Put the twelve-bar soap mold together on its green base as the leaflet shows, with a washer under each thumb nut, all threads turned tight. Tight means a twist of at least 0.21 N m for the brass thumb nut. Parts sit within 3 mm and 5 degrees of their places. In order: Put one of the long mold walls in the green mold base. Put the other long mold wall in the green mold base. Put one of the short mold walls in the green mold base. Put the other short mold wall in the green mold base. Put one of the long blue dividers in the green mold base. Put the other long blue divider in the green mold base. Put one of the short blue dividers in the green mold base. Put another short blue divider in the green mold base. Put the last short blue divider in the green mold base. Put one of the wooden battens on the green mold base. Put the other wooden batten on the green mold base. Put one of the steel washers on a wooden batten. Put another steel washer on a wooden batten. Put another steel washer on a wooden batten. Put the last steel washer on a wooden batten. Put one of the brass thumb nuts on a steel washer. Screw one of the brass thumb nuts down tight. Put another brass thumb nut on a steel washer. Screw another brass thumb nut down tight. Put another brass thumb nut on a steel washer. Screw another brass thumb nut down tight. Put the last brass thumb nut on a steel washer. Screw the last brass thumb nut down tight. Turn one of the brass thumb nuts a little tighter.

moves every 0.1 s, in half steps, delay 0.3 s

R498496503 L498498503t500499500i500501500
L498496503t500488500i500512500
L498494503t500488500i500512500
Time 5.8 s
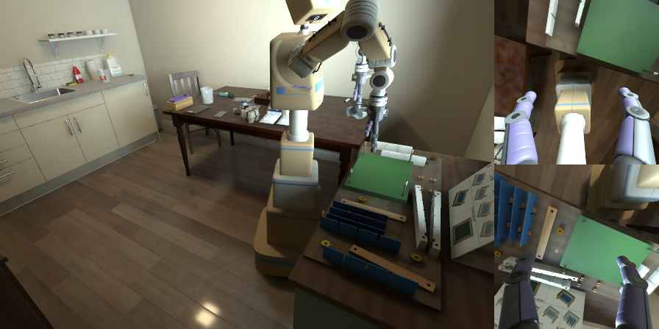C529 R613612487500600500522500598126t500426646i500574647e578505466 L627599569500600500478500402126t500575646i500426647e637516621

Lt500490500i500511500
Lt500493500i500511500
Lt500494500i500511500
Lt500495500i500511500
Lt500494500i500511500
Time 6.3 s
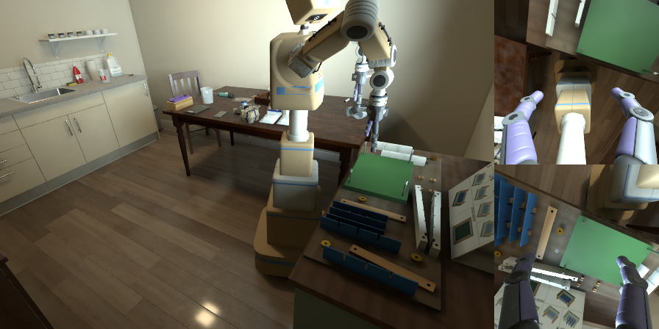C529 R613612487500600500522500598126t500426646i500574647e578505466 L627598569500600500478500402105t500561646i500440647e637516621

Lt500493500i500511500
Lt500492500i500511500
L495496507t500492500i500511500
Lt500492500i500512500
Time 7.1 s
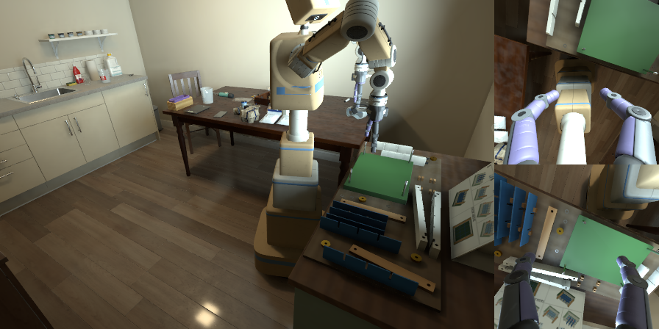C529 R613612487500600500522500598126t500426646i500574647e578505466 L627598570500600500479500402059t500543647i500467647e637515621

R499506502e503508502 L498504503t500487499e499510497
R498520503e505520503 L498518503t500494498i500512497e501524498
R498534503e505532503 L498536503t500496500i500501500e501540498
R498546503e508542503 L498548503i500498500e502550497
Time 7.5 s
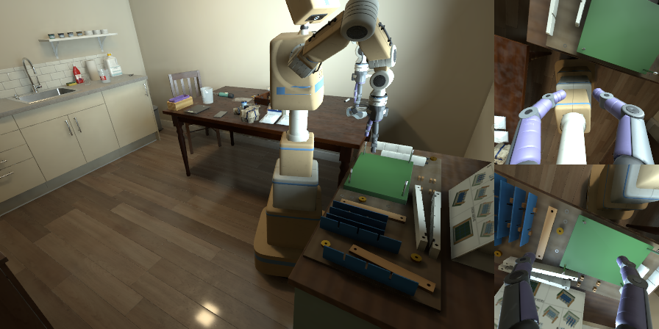C529 R613612487500600500522500598126t500426646i500574647e578505466 L627598570500600500478500402037t500530647i500476647e637516621

R499548502e508546503 L498548503e502550497
R498544503e506546502 L498546503e501548498
R498538503e502544501 L498540503e501546498
R498538503e502542501 L498538503e501544498
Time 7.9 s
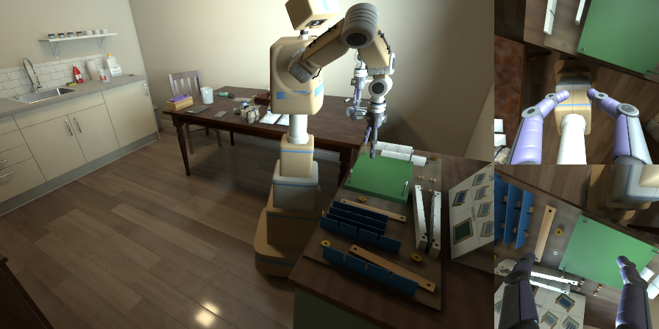C529 R613621487500600500522500598126t500426646i500574647e580513466 L627607570499600500478500402029t500524646i500478646e638526621

R498538503e503542502 L498538503e501544498
R498540503e504544501 L498542503e499546497
R499540502e504544501 L499542502e501546498
R499534502e500538500 L499534502e499540497
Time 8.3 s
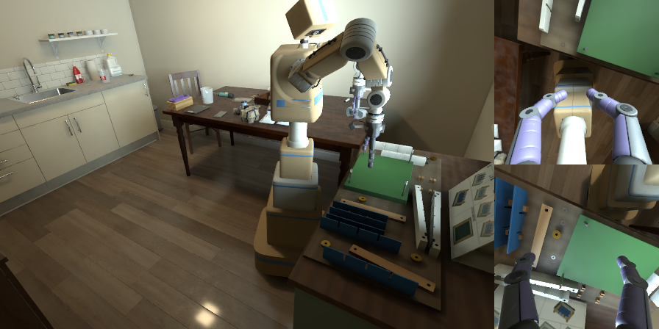C529 R613630487500600500522500598126t500426646i500574647e580522467 L627616570500600500479500402030t500524646i500477647e638535621

R499520502e496530502 L498520503e498532499
R496506502e496514502 L498506503
hold
hold
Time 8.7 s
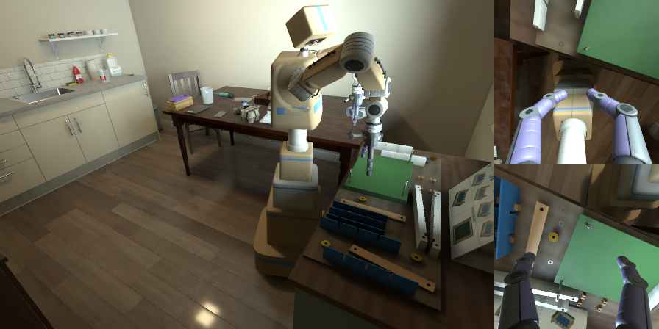C529 R613639487500600500522500598126t500426646i500574647e579530467 L627625570499600500478500402030t500524646i500477647e638544621

hold
hold
B500500499
B500497494
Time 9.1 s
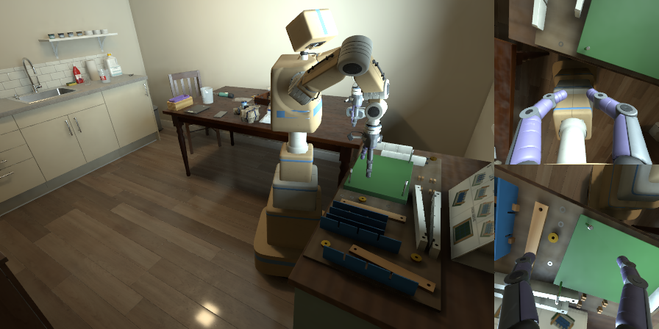C529 R613639487500600500522500598126t500426646i500574647e579530467 L627625570500600500478500402030t500524646i500477647e638544621

B500493486
B500489477
B500485468
B500480460
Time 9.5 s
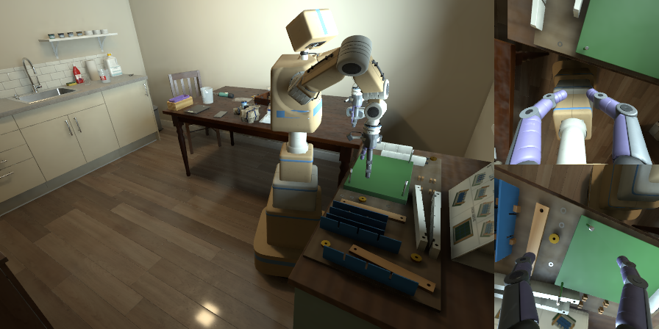C529 R611639485500600500523500597126t500426646i500574647e576530465 L627625568499600500477500403030t500524646i500477647e638544618

B500476452
B499473444
B499470437
B498467431
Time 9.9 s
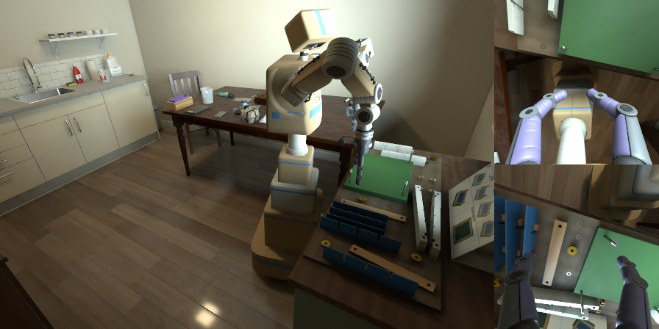C529 R597639472500600500534500594126t500426646i500574647e560530456 L622625552500600500466500406030t500524646i500477647e639544601

B498464426
B498462421
L498498503 B498461418
B498460418
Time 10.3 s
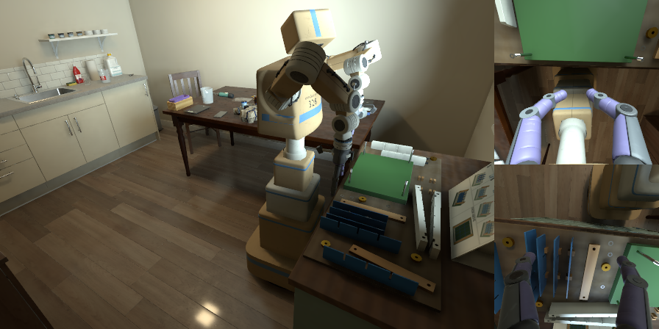C529 R568639454500600500552500585126t500426646i500574647e529530446 L608625528500600500448500415030t500524646i500477647e635544573

B498459415
B498460417
B498460417
B498460418
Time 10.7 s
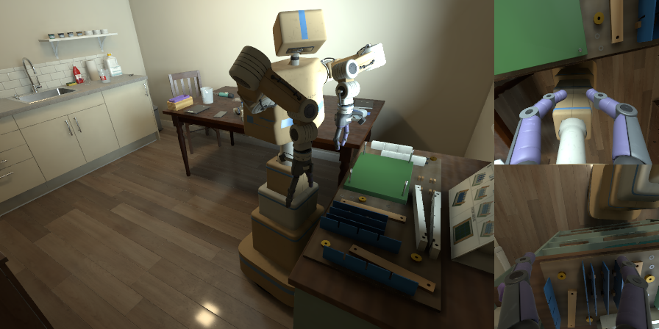C529 R529639440500600500571500570126t500426646i500574647e489530442 L586625502500600500429500430030t500524646i500477647e623544539

B498462421
B498464425
B498467431
B499468435
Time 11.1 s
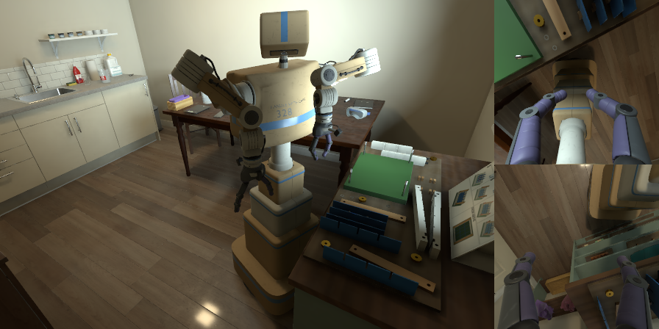C529 R488639436500600500586500551126t500426646i500574647e450530448 L558625483500600500414500449030t500524646i500477647e603544510

B499472442
B499476449
B500479458
B500483466
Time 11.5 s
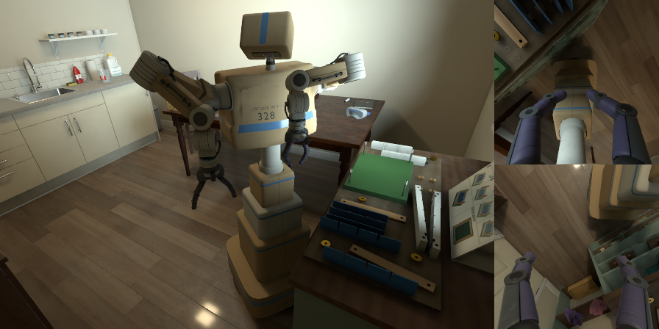C529 R455639440500600500594500534126t500426646i500574647e421530459 L533625472500600500406500466030t500524646i500477647e583544490

B500487473
B500492482
B500496491
B503498493
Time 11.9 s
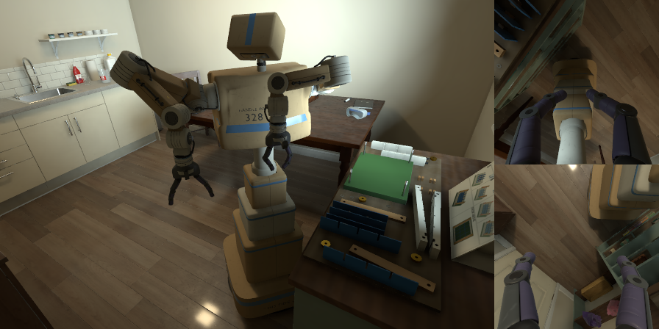C529 R438639445500600500597500523126t500426646i500574647e406530467 L519625469500600500403500477030t500524646i500477647e570544481

B508498483
B515496468
B521494455
B527491443
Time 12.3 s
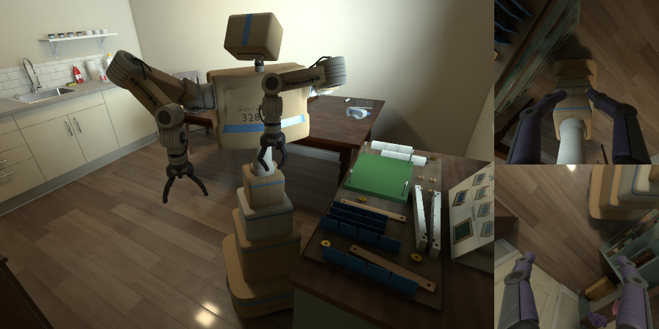C529 R434639447500600500598500520126t500426646i500574647e402530469 L516625467500600500402500480030t500524646i500477647e567544477

B530490435
B533489427
B534488426
B534488426
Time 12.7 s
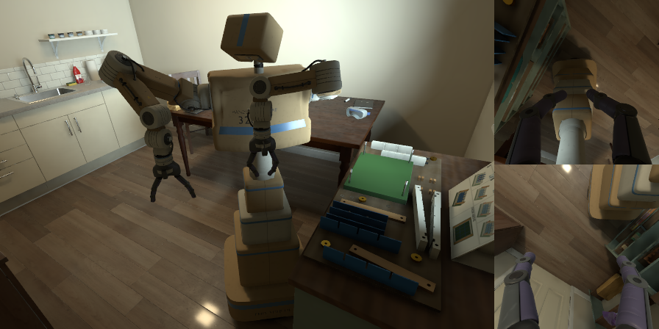C529 R418639448500600500600500504126t500426646i500574647e391530476 L503625456500600501400500496030t500524646i500477647e554544458

B532489431
B529490436
B523492449
B518494460
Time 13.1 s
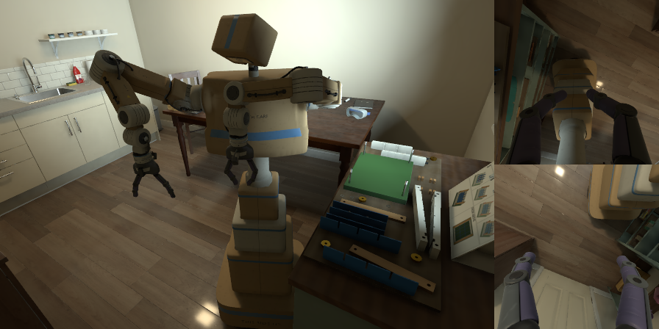C529 R399639455500600500598500482126t500426646i500574647e378530489 L483625444500600500402500518030t500524646i500477647e534544435

B513497474
B505499489
hold
hold
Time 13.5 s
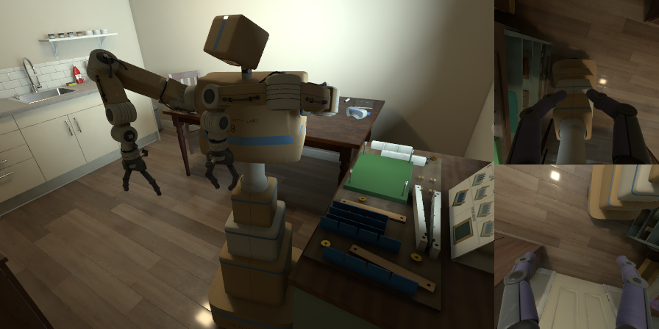C529 R388639461500600500596500470126t500426646i500574647e372530497 L470625440500600500404500529030t500524646i500477647e520544425

hold
hold
hold
hold
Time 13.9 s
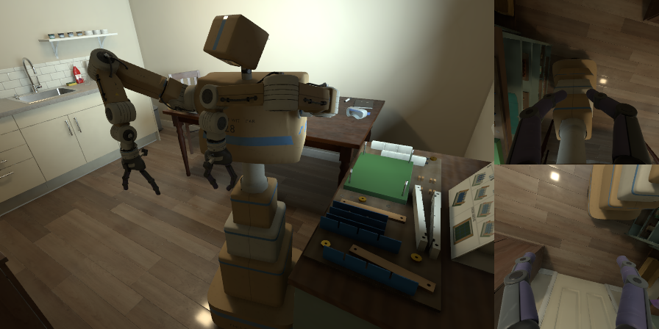C529 R389639461500600500595500470126t500426646i500574647e372530497 L470625440500600500405500530030t500524646i500477647e520544425

hold
hold
L503498502502498501500
L499498504508496503500
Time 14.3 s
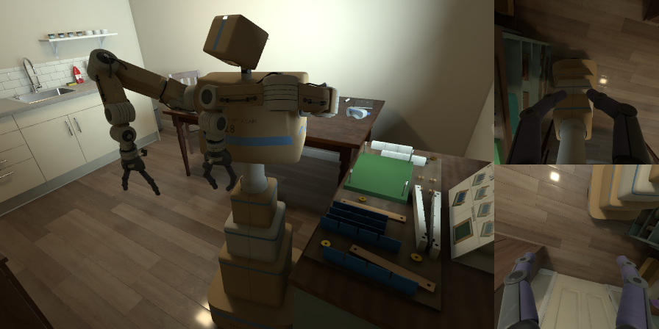C529 R388639461500600500595500470126t500426646i500574647e372530497 L470625440500600500405500530030t500524646i500477647e520544425

L497500508514494505500
L496500509522490507500
L495498511529484510500e529522471
L493496510537480513500e541526465
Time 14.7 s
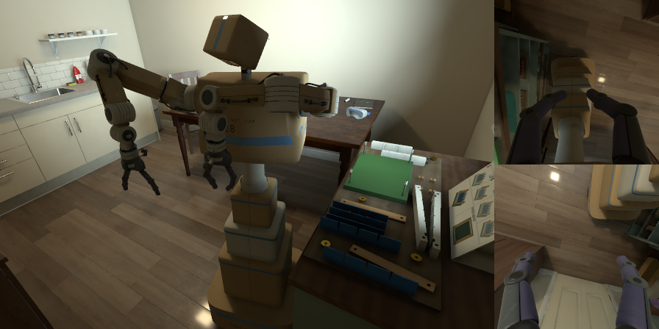C529 R388639461500600500595500470126t500426646i500574647e372530497 L470626441498600506404497527030t500524646i500477647e521545423

L491494506545476516500e549538461
L490490500551472518500e558552457
L491486492556470521500e570560458
L493482478558466525500e583568457
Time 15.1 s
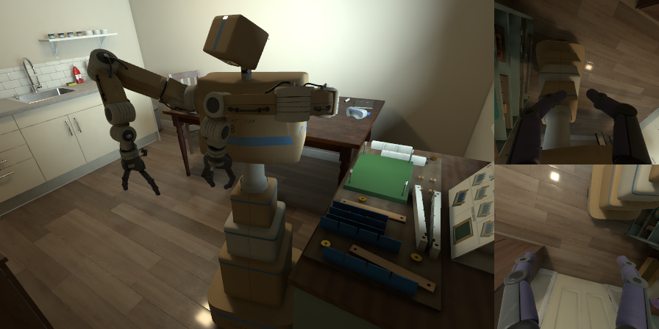C529 R388639461500600500595500470126t500426646i500574647e372530497 L467625443488595530402484511030t500524646i500477647e529551415

L501478462560462526500e593572467
L515480442561460527500e601578477
L530486424559458531500e610584488
L551496407556454531500e620584502
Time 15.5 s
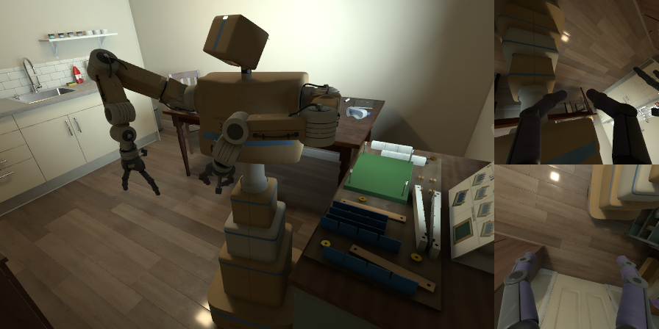C529 R388639461500600500595500470126t500426646i500574647e372530497 L465621439463571560407470477030t500524646i500477647e547565407

L580508393553452532500e627584519
L608518387545450530500e631574536
L641532388539448529500e636564552
L671540401529450525500e634548567
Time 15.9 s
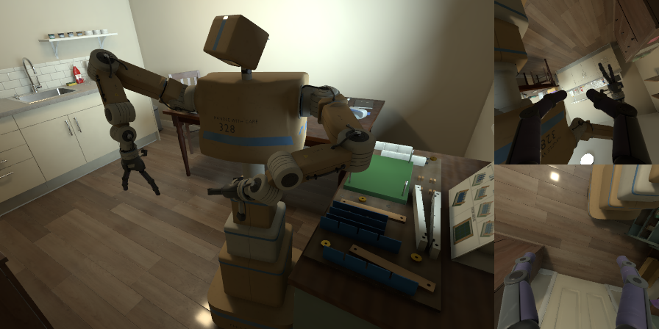C529 R388639461500600500595500470126t500426646i500574647e372530497 L474619420431533564428470437030t500524646i500477647e572582407

L707548416523450520500e633534581
L724546445514454512500e622512591
L744540472507456505500e617488599
L752530503502462494500
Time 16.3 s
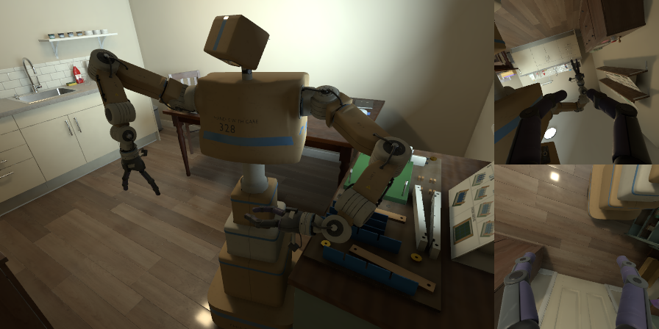C529 R389639461500600500595500470126t500426646i500574647e372530497 L508627397408507538461478410030t500524646i500477647e601592420

L754528533507466478500
L742538549527462460500
L731546556549456446500
L725540561562450438500
